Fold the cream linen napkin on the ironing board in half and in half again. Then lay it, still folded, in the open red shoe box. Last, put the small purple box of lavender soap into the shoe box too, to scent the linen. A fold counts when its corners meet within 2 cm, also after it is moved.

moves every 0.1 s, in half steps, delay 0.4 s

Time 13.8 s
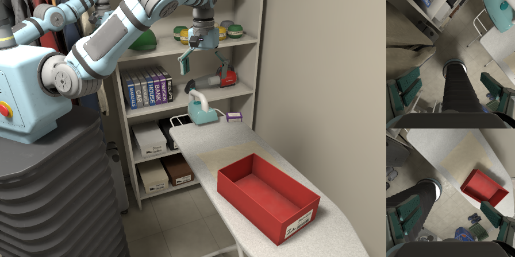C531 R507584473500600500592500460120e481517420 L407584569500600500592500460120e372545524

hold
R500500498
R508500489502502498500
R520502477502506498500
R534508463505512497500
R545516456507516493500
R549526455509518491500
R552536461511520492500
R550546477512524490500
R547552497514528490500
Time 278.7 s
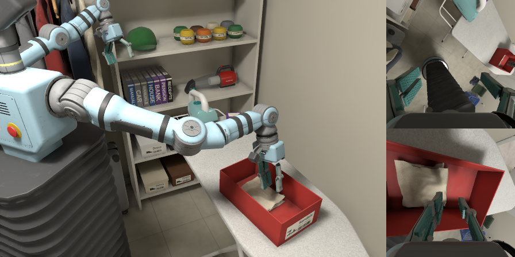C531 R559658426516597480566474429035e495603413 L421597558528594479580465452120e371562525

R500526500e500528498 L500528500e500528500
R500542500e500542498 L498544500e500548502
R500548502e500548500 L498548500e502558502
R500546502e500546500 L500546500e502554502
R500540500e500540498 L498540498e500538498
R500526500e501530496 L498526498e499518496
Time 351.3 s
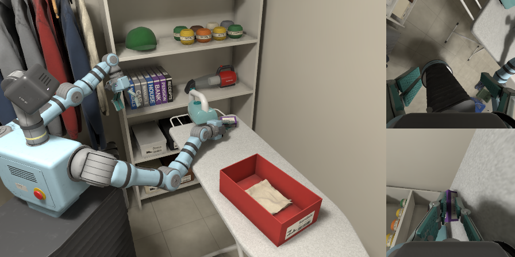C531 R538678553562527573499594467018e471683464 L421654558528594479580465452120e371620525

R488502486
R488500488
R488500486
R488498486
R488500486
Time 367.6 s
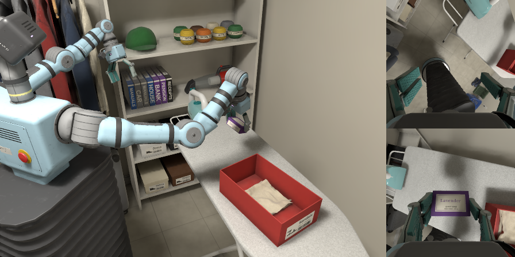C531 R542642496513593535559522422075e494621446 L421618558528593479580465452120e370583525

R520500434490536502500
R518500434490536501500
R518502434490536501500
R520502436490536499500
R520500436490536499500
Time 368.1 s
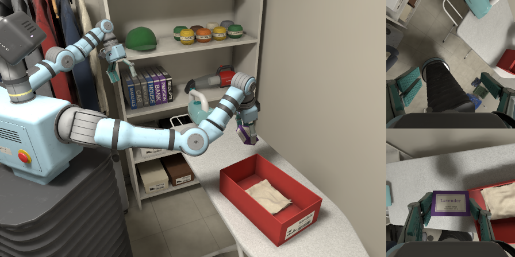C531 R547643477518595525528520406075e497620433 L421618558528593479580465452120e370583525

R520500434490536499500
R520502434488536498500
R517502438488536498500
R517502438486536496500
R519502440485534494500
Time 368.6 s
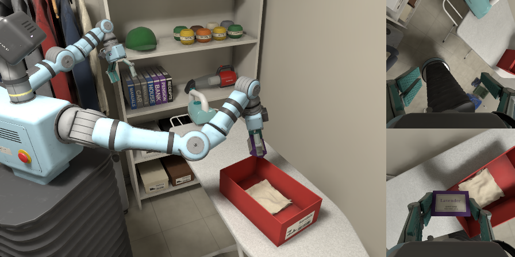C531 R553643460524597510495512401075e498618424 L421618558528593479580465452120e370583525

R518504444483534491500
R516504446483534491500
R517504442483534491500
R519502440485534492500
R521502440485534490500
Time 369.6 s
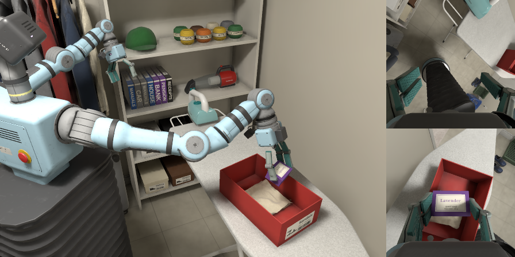C531 R564646427528591469435494424075e498616421 L421618558528594479580465452120e370583525

R511502465492516485500
R507502479494510489500
R503502490
hold
hold
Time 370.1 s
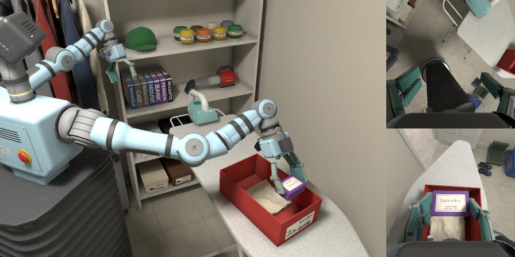C531 R568647413532581451418498443075e497617417 L421618558528593479580465452120e370583525

hold
R498498500
R498510500
R496530499
R496552501
R498566502
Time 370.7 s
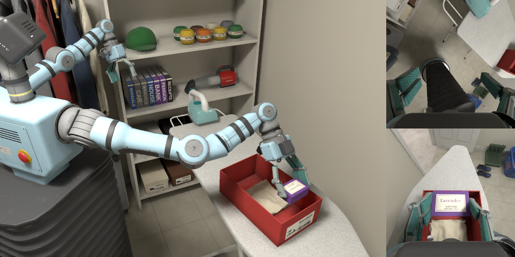C531 R569648411534579448416500446075e497618416 L421618558528594479580465452120e370583525

R500574502
R500576502
R500566502
R500554502
R500540502
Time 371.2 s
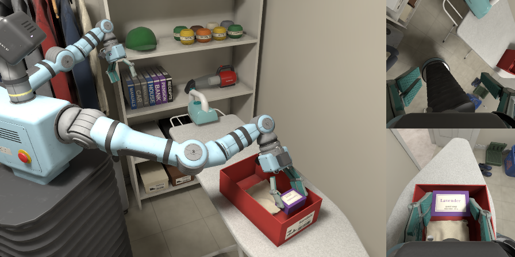C531 R569660411533579448416500446075e496621414 L421618558528594479580465452120e370583525

R498528502
R498518500
R500510500
R500504500
hold
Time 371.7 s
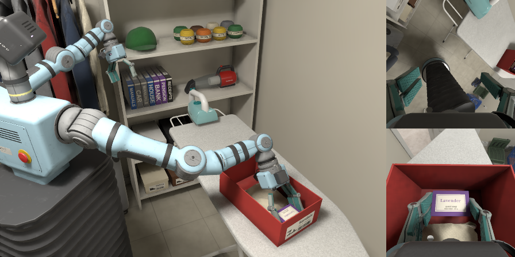C531 R569676411533579448416500446075e494628417 L421618558528594479580465452120e370583525

hold
hold
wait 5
R498500500500500500515
hold
hold
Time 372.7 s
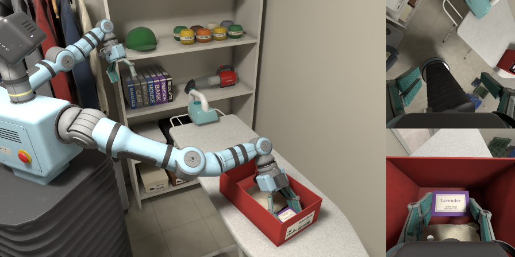C531 R569678411534579448416500446075e494630418 L421618558528594479580465452120e370583525

hold
R500496500
R500484500
R500466500
R500438500
R498412502
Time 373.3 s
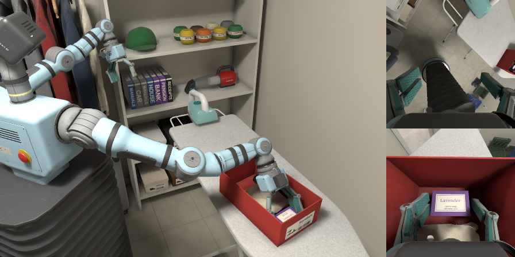C531 R569678411534579448416500446090e494630418 L421618558528594479580465452120e370583525

R495402503
R493404509
R494428527508500501500
R497452546516498502500
R498460564522498503500
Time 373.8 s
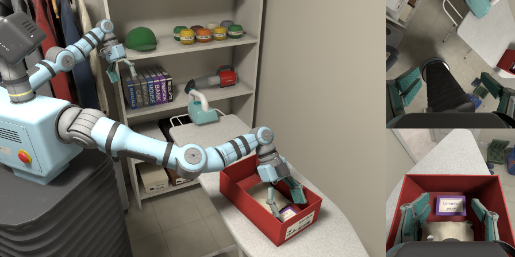C531 R569665412534579449416500445090e495624415 L421618558528594479580465452120e370583525

R497462576526496504500
R494464582528496502500
R490468581530496502500
R487474577530496502500
R485480575528494504500
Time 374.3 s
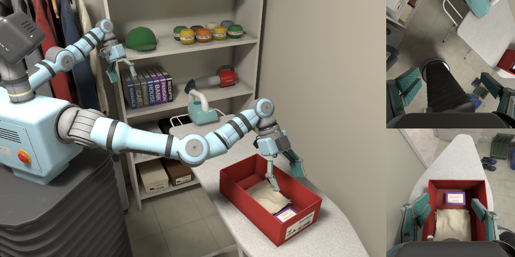C531 R568648419534583456417504445090e498618420 L421618558528594479580465452120e370583525

R482488566526494504500
R480494554524496504500
R485498532516498502500
R494500511
hold
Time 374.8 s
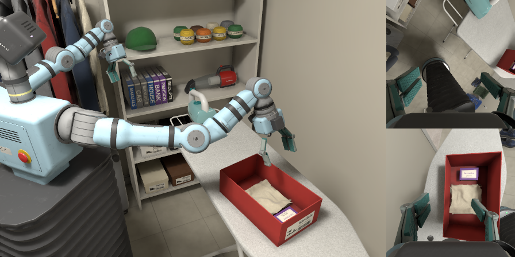C531 R565639442532593482419517444090e498614430 L421618558528594479580465452120e370583525

hold
hold
hold
hold
hold
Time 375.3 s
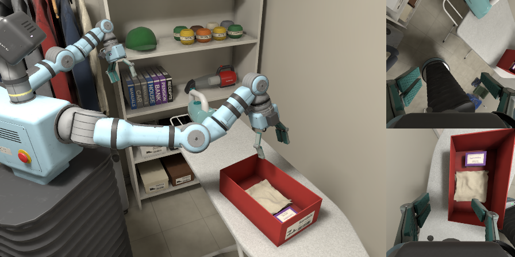C531 R562639449531595493419522445090e498615430 L421618558528594479580465452120e370583525

hold
hold
hold
hold
hold
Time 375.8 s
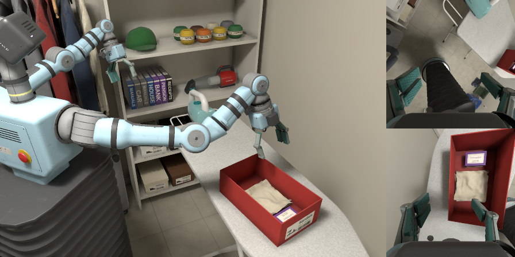C531 R562639449531595493420522445090e498615430 L421618558528594479580465452120e370583525

hold
hold
hold
hold
hold
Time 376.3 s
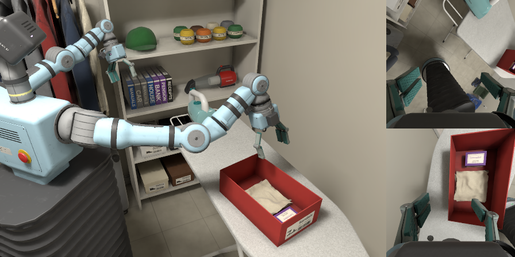C531 R562639449531595493420522445090e498615430 L421618558528594479580465452120e370583525

done
